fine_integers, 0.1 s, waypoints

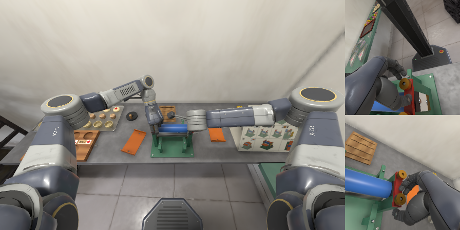R 470 -103 1018, 0 0 -100, 95 -32 0, 42, tips 15 18 124, 23 77 125, 6 74 125, -10 41 61, -22 40 55. L 472 103 1018, 0 0 -100, 93 37 0, 42, tips 14 -18 124, 23 -75 125, 6 -74 125, -10 -40 62, -22 -39 55. Base. Head 0 48. Camera 113 0 1527, 67 0 -75, 0 -100 0
46986,-10256,101788,-25492,-18352,-36,4184,1521,1839,12405,2306,7653,12519,645,7394,12521,-1008,4134,6074,-2155,4001,5520,47190,10254,101794,17678,25956,40,4161,1396,-1795,12417,2347,-7515,12493,621,-7397,12526,-981,-4019,6192,-2173,-3949,5536,0,0,0,17,8394

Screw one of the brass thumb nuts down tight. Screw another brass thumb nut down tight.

47027,-10321,101639,-18856,-25123,-10,4219,1514,1862,12407,2308,7923,12548,637,7473,12512,-1006,3913,6419,-2155,3901,5920,47207,10380,101680,9142,30054,5,4300,1420,-1692,12458,2387,-7413,12505,612,-7486,12520,-992,-4044,6208,-2073,-3949,5936,51,-15,3,71,8383
